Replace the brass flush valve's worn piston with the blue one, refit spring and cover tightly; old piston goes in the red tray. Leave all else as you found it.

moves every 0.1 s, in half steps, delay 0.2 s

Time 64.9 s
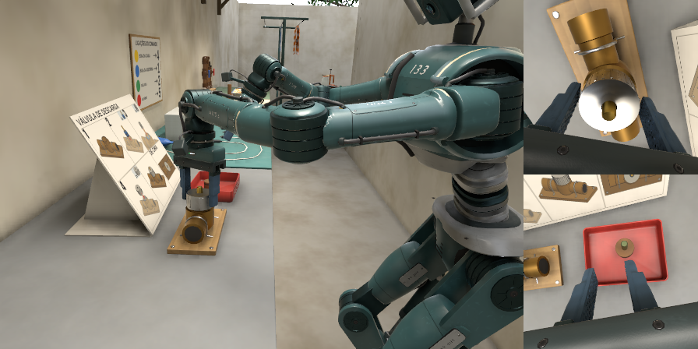C518 R479561513452588497495501600033e551539568 L469585453500600500409500542068e517531394

L500500498500386500500
L500502500500388500500
L500500500500388502500e500504502
L500500500500386502500
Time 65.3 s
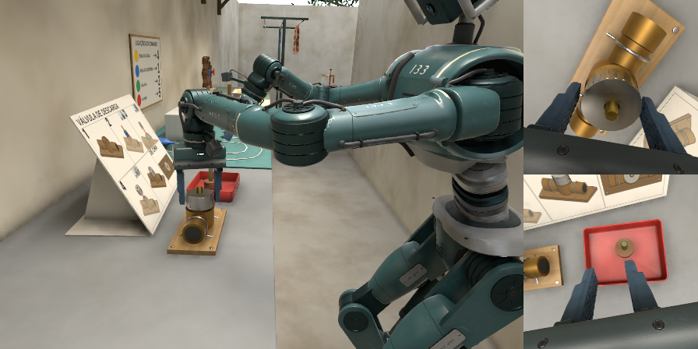C518 R479561513452588497495501600033e551539568 L469585452500600500408500461068e517532394

L500500500500384500500
L500500500502386500500
L500500500500388502500e500502500
L500500500500386502500
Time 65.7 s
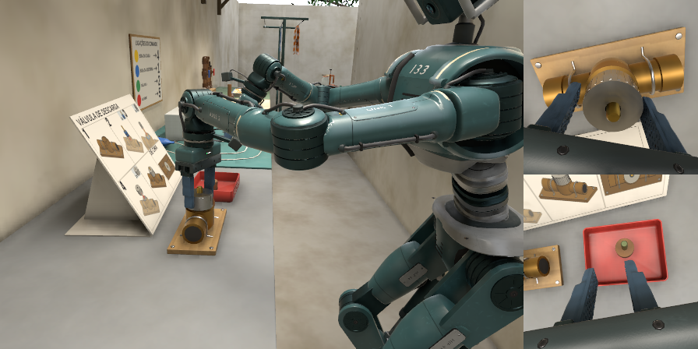C518 R479561513452588497495501600033e551539568 L469585452500600500467500406068e517534395

L500500502500386500500
L500500500502386500500
L500500500502388502500e502510498
L500500500500394502500
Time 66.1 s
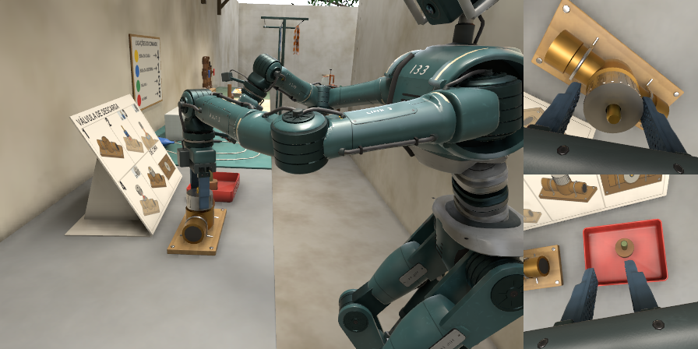C518 R479561513452588497495501600033e551539568 L469584453500600500548500412068e517535395

L500500500500432500500
L502502500500476500500
hold
L500500500
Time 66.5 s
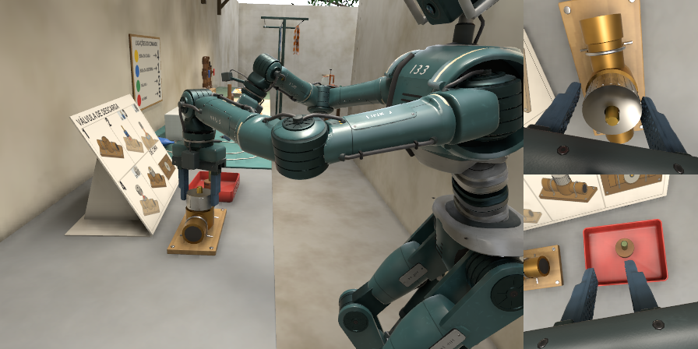C518 R479561513452588497495501600033e551539568 L469585453500600500593500464068e518537396

L500500500500500500460
L500500500500500500460
L500500500500500500460
L498500500500500500460
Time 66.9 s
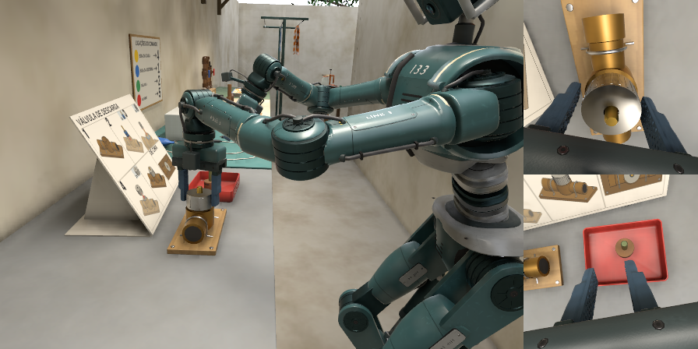C518 R479561513452588497495501600033e551539568 L469585452500600500594500466063e518537396

L498500502500500500490
L498500502500500500490
L498500502500508500490
L498500502500544500500
L498500502500584500500e496484498
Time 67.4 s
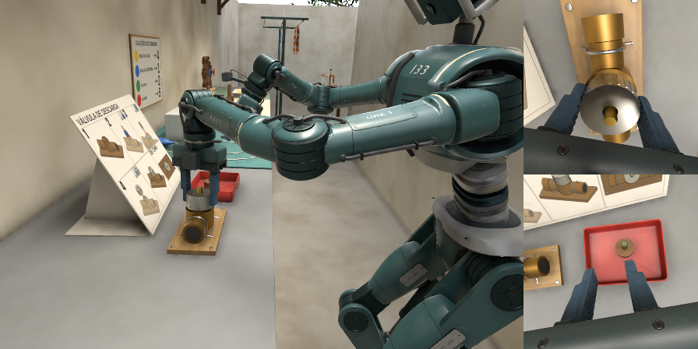C518 R479561513452588497495500600033e551539568 L469585452500600500594500465057e518537396

L498500502500602500500
L496500501500606498500
L496500501500608498500
L496500503500610500500
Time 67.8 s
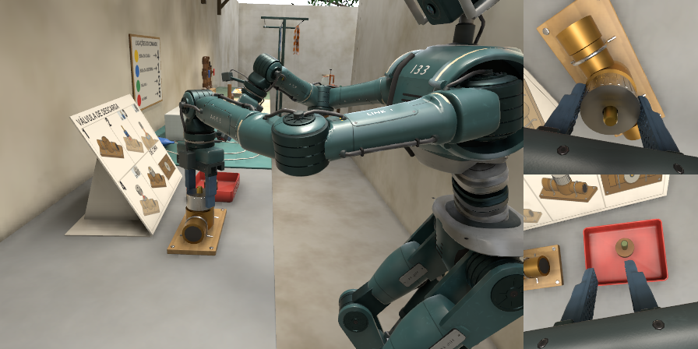C518 R479561513452588497495500600033e551539568 L470585452500600500566500425057e517535395

L496500503500608500500
L494500503500608500500
L493500505498608500500e498484504
L495500505498608500500
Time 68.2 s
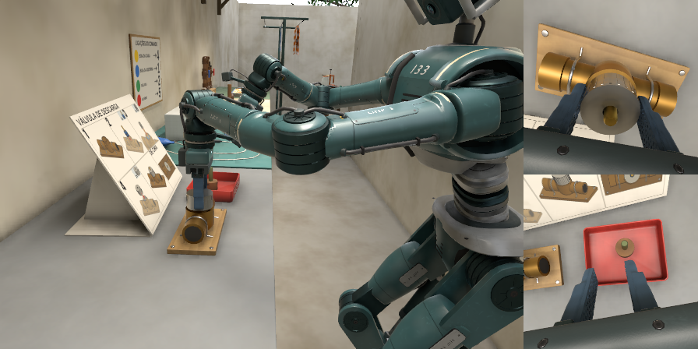C518 R479561513452588497495500600033e551539568 L470585452500600500484500401057e517534394

L495500507500608500500
L495500507500608500500
L495498507500608500500
L497498510500608500500
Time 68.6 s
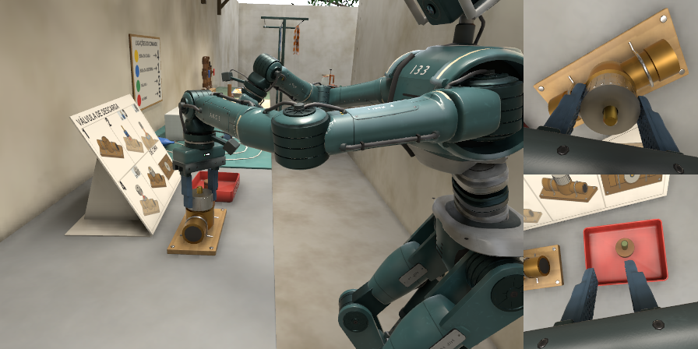C518 R479561513452588497495500600033e551539568 L470585451500600500419500441057e517533394

L497498510500608498500e497488508
L499498510500608498500e497486506
L499498510500608498500e497492508
L499498510500608498500e497492508
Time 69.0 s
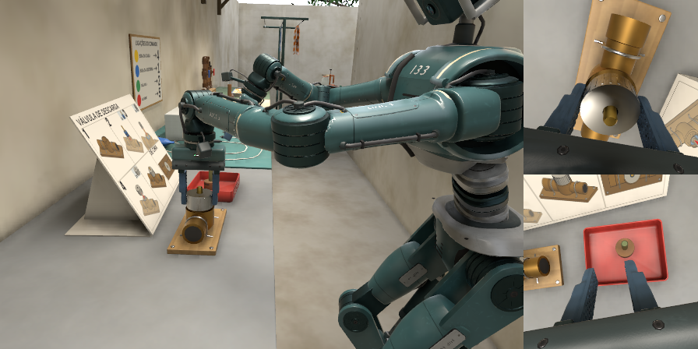C518 R479561513452588497495500600033e551539568 L469585451500600500400500505057e517532394

L501498510498608498500
L501498508498610498500
L503498508499610496500
L503498508498608498500
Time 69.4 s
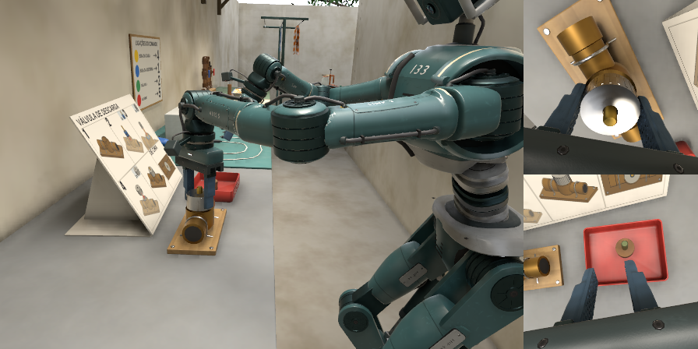C518 R479561513452588497495500600033e551539568 L469585452499600500440499580057e517530393

L503498506496610498500
L503498506496608498500e499488506
L503498504496610498500
L503498504496602500500
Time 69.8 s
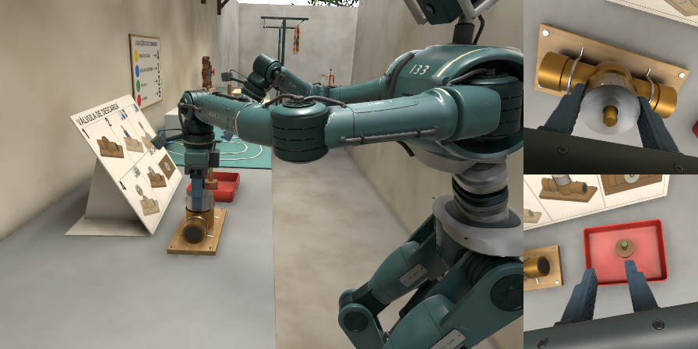C518 R479561513452588497495500600033e551539568 L469585452499600501504499600057e517530393

L502498502496566500500
L502498502
hold
hold
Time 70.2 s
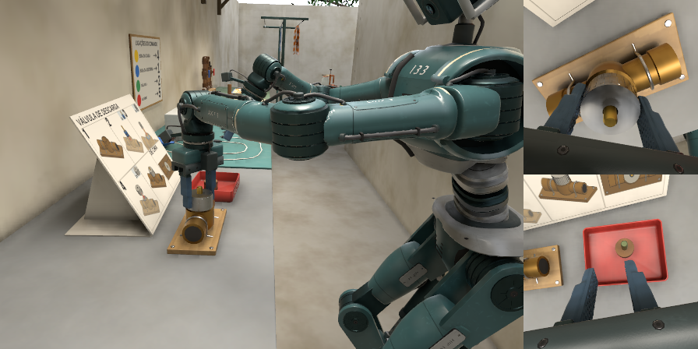C518 R479561513452588497495500600033e551539568 L469585452500600501566499575057e517529394

L502498502498494502511
L502498502498480502500
L500500500498446502500
L500502500498412500500e500498504
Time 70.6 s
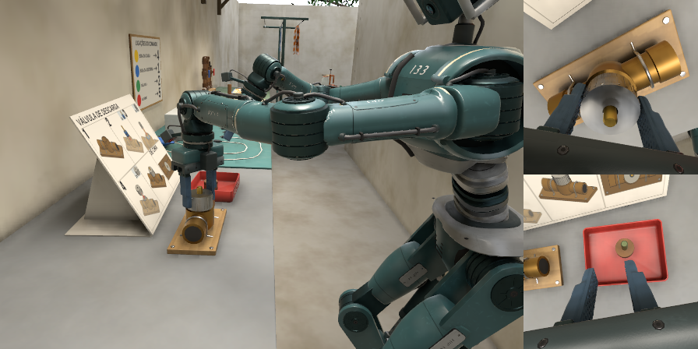C518 R479561513452588497495500600033e551539568 L469585452500600501565499576062e517529394

L500500500500396500500
L500498500500392502500
L500500498500390502500
L500502498500392500500
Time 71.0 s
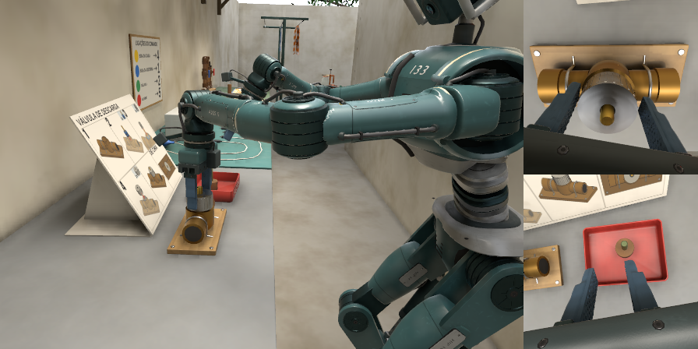C518 R479561513452588497495501600033e551539568 L469585453500600500515500599068e516529394

L500500500500392500500e500498502
L500500500500390500500
L500500500500392502500
L500500500500392502500
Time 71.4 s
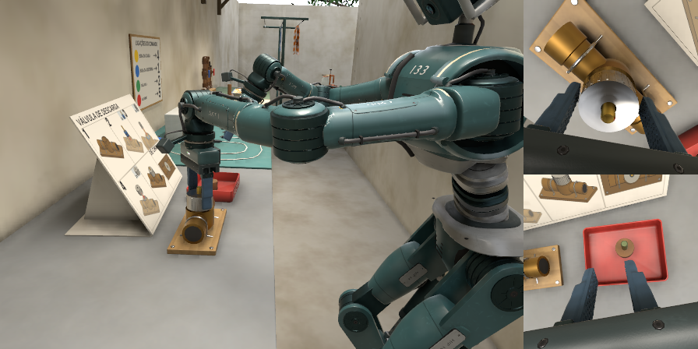C518 R479561513452588497495501600033e551539568 L469585452500600500432500573068e517530394

L500500500500392500500
L500500500502390500500e500502500
L500500500500392502500
L500500500500392502500
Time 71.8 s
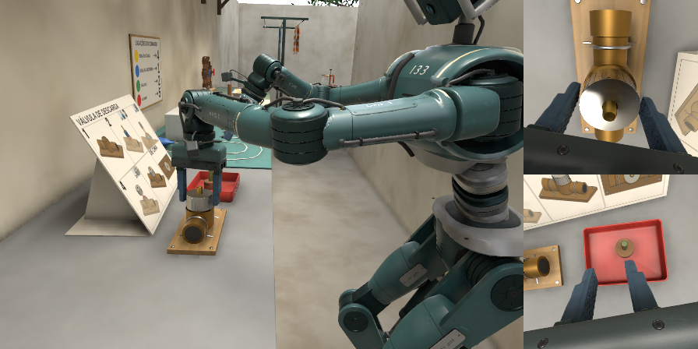C518 R479561513452588497495501600033e551539568 L469585453500600500401500513068e517531395

L502502500500392500500
L500500500502392500500
L500500500502392500500e500502500
L500500500500392502500
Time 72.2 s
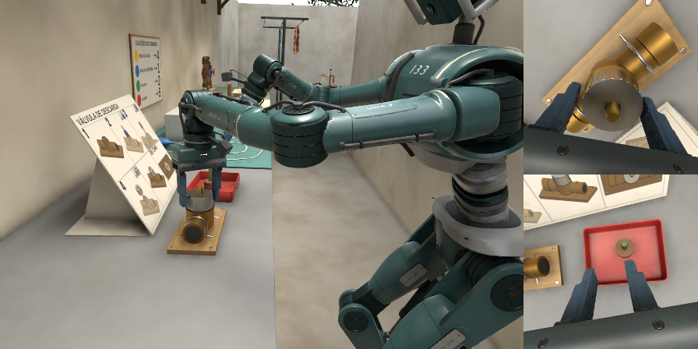C518 R479561513452588497495501600033e551539568 L469585452500600500422500438068e517533395

L500500500500392502500
L500500500500400500500
L500500500500436500500
hold
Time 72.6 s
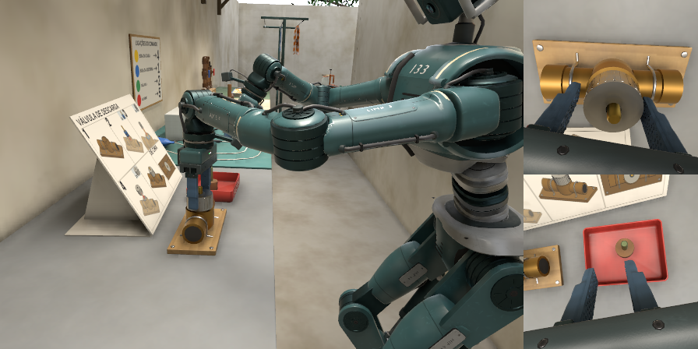C518 R479561513452588497495501600033e551539568 L469585453500600500490500400068e517534395

hold
hold
L500500500500500500460
L500500500500500500460
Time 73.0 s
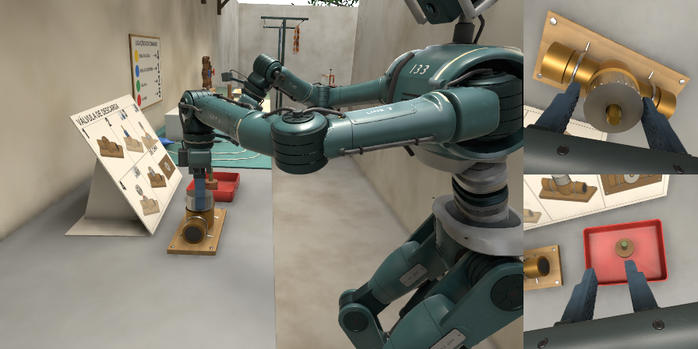C518 R479561513452588497495501600033e551539568 L469585453500600500518500402068e517535395

L500500500500500500460
L499500506502500500460
L500500504502500500490
L500500504502502500490
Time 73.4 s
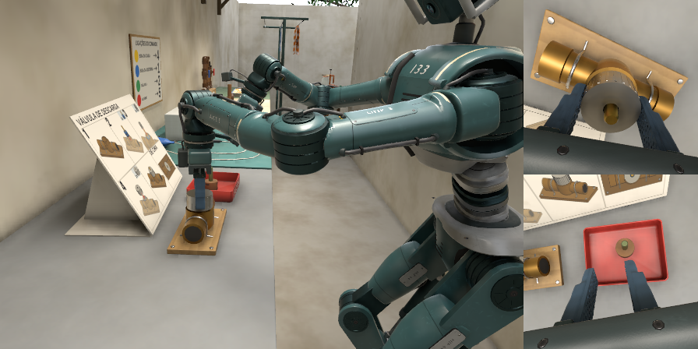C518 R479561513452588497495500600033e551539568 L469585452500600499519499402057e517535395

L499500506502526500490
L499500506500566500500e498488500
L499500506500598498500
L499500506500610498500
L500500504500612498500
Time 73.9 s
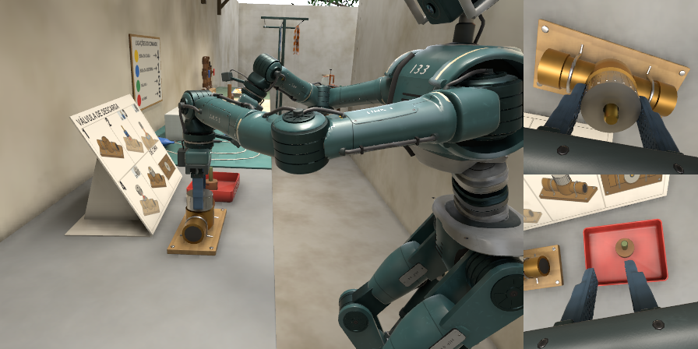C518 R479561513452588497495500600033e551539568 L469585452500600499488499401057e517533395

L500500504500610498500
L500500504500610498500
L499500506500612498500e498490504
L499500506500612498500
